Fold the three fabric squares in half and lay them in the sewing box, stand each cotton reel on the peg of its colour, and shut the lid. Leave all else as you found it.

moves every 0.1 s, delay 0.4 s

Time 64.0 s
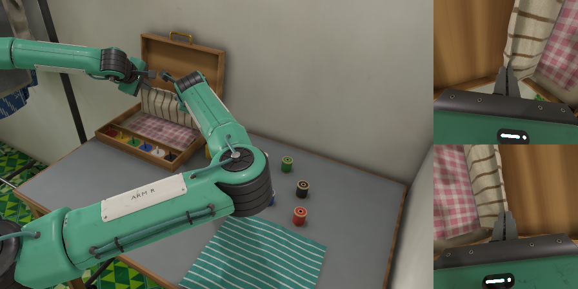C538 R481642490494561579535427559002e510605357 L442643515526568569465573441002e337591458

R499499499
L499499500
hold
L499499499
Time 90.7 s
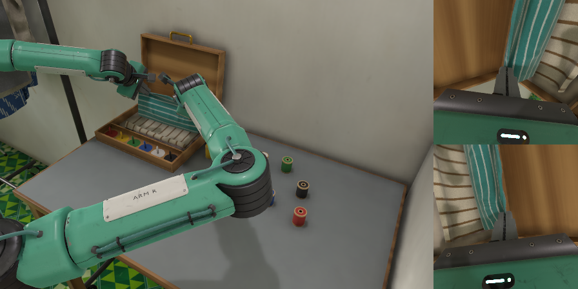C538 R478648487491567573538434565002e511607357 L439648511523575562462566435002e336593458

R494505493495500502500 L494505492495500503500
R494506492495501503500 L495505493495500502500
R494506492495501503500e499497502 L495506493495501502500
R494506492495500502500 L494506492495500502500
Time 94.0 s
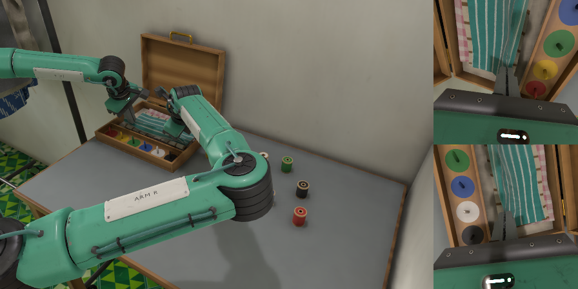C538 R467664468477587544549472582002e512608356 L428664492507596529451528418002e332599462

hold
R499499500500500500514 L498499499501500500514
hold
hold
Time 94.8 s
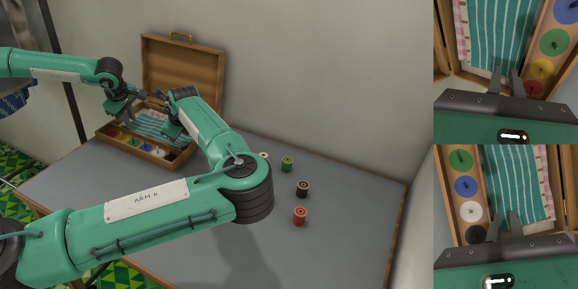C538 R466664467477587544549471582016e512608355 L427664491507595530451529418016e332598462

R496484495499500500509 L497484496499500500509
R494479492499500501500e499491497 L494479492498500500500
R493477489498500501520 L492477489497500500511
R493475483497500502500 L487475486496500500500
R492475478496500502521 L483476483495501500507
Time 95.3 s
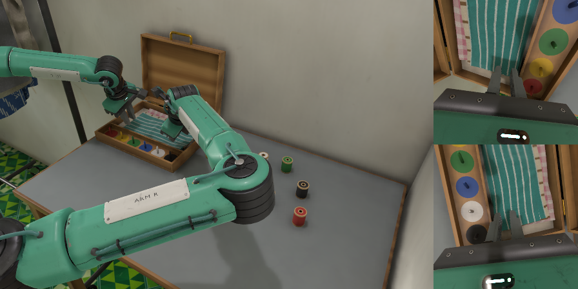C538 R466661466477587544549472582016e512607355 L427661490507595529451529418025e331597462

R493478473495500503500 L479478482494501499500
R493481471496499503505 L478481481493501499505
R495484470496499503500 L478484480493501499500e479492502
R497487470496500503500 L479486479494501499500
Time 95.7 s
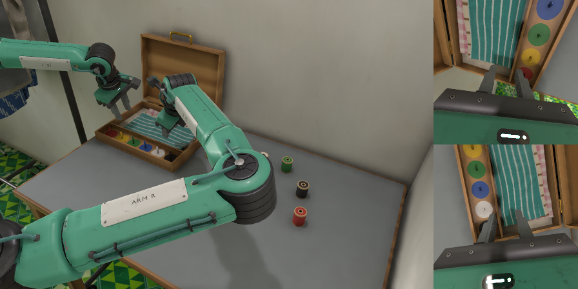C538 R463651459475588540550476583043e512604350 L422651485507597523451524416043e325592462

R498489470496500503500 L479489481494500500500
R499491471496500503500 L480492483494500500500
R500495475497500502500e502503482 L484494485495501499500
R500497481498500502503e501502486 L487497488496501499503
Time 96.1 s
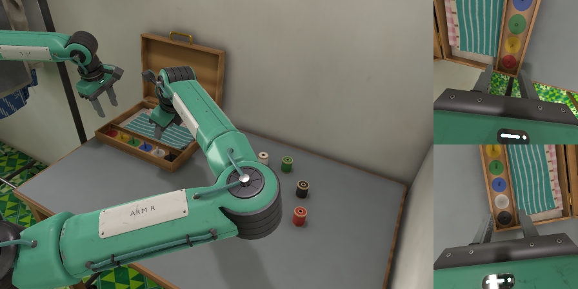C538 R461644447470589535550484585048e513604342 L413644476509599514450517415048e315588463

R499498489 L492498493498500500500
hold
R499499499
hold
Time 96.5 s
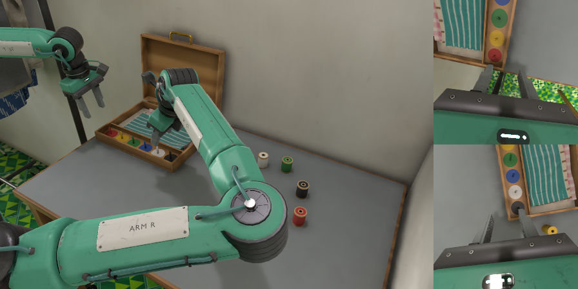C538 R462642436467589531551489585051e514606333 L406642470510599507449511415048e308588464

hold
L498499499
hold
hold
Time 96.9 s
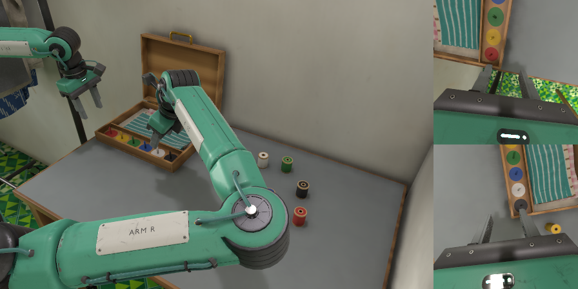C538 R462642435467589531551490585051e514607332 L406642469510599506449510414051e307588464

R506498496 L498499498501500499500
R514498492 L497499496
R522499489500501501500 L496499494501500498500
R527500487500502501500 L495499494501500497500
R532500484500502501500 L494500494502501497500
R536500482500502502500 L495499493502501497500
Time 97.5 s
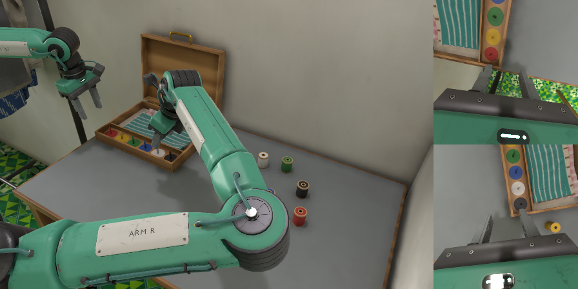C538 R465641434467589531551490585051e515608330 L405642469511599507449511414051e306587464

R540500481500503502500 L495499491502500497500
R542500480500503502500 L494499491502500497500
R543501478500503502500 L493500491502501497500
R544502478500503502500 L493500491502501497500
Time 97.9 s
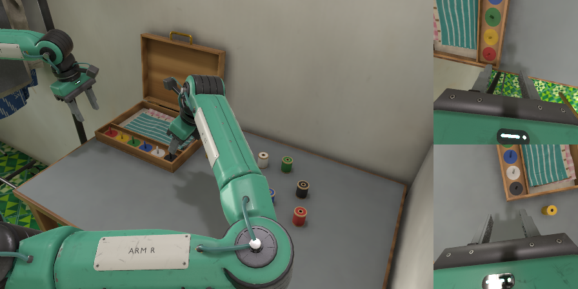C538 R479642427465588532553491584051e515614320 L403642466515598509449516415051e303587464

R545502478500503502500 L493499490502501496500
R544503479500503502500 L493499490503501496500
R542504479500503502500 L492499490503500496500
R542504479500504502500 L493499489502500496500
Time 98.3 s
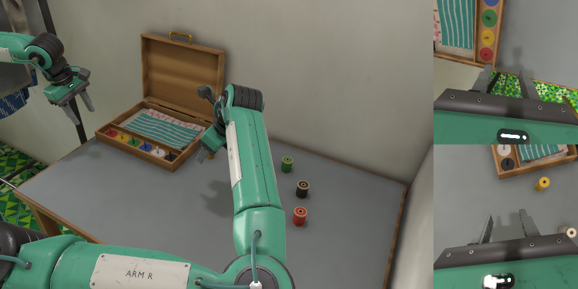C538 R498642418464587534558492581051e514620310 L401642462519597512449521416051e298587464

R539505480500504502500 L493499489502501496500
R538507481500504503500 L492500489503501496500
R534507483501504503500 L492500489503501496500
R531507483500503502500 L493499490502501496500e491497498
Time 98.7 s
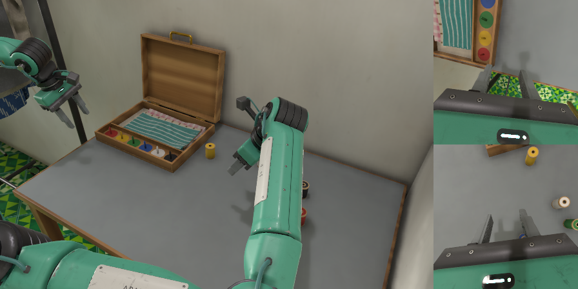C538 R518644410462585536562494579051e512624304 L399642458525595516450527417051e293586464

R528508485500503502500 L493499490502500496500
R526509486500504502500 L493499490503500496500
R523510487500504502500 L493499490503501496500
R520509488500503502500 L493499490502501496500
